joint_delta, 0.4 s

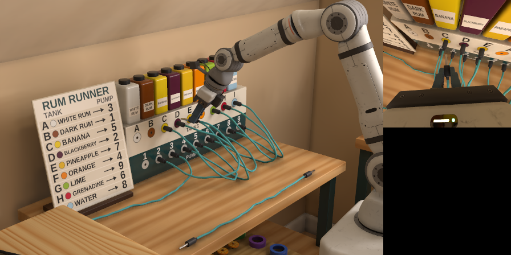R joints -1 19 101 12 33 -21, 671 35 204, 48 12 -87, 23 -97 -1, 15. Torso joints 389. Base. Camera -349 1429 799, 56 -76 -34, -80 -59 -1

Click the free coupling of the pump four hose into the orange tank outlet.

R602505490438499603485 B500500500
